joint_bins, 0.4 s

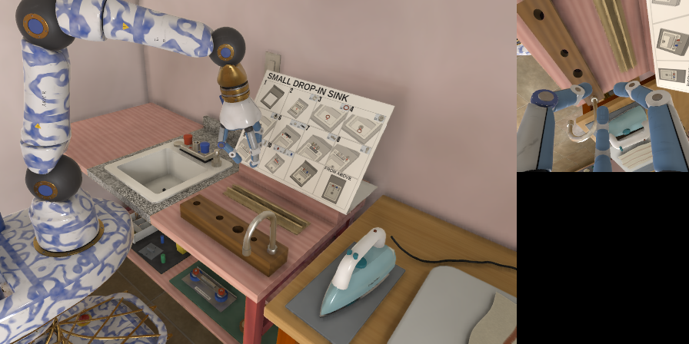R joints 43 4 -3 97 4 66 7, 373 -310 950, 19 -12 -97, 56 -80 21, 33, tips 0 -25 146, 22 12 146, -22 12 147. Torso joints 329. Base. Camera -183 -779 1340, 68 53 -51, 65 -76 6

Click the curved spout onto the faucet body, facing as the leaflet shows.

172 170 125 76 145 163 102 61 128 128 128 128 128 128 128 128 128 128 128 128 128
